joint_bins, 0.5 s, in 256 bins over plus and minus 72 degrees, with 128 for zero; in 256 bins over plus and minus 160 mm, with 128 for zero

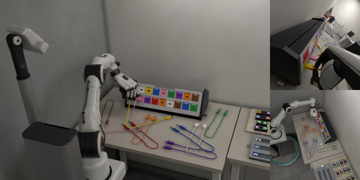R joints -19 51 61 -67 107 83, 709 95 72, -7 0 -100, -5 -100 0, 0, tips 24 58 153, 26 77 156, 9 62 94, -14 58 84, -30 58 76. Torso joints 443. Base. Camera -918 -698 1178, 79 36 -50, 38 -92 -7

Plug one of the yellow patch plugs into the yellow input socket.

128 124 133 129 126 130 0 128 128 128 128 128 128 128 129 125 127 130 125 127 129 126 128 129 128 128
